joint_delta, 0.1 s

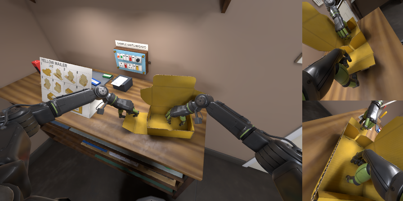R joints 60 23 -68 69 89 -62 -51, 529 -35 17, 1 0 -100, 8 100 1, 47, tips 15 15 124, 21 75 125, 4 78 125, -13 78 121, -27 80 109. L joints 64 54 -79 81 115 -53 -66, 503 229 35, 4 -10 -99, -24 97 -10, 26, tips 16 -17 107, 17 -74 108, 6 -43 74, -10 -40 66, -21 -39 60. Torso joints 453. Base. Head 12 43. Camera 100 21 587, 71 14 -69, 20 -98 0

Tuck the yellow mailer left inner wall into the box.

R488497500489504508482483t497509499i500501501m500500500l500500500 L531491501532479491563497t500497499i500500500m500500500r500500500l500500500 B500500499
